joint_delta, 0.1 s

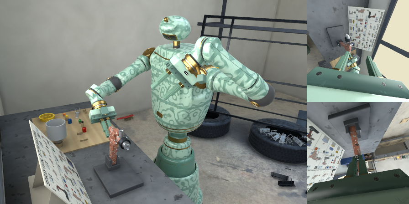R joints 69 -2 -60 64 101 -72 160, 536 173 178, 1 78 -63, -100 2 0, 7. L joints 2 90 42 112 -100 94 -110, 439 402 435, 62 -35 -71, 70 -18 70, 52. Torso joints 338. Base. Camera 887 1039 708, -51 -77 -37, -84 54 4

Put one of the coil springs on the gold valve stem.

R504494501487509492494515 L500500500499500500499500 B500500500
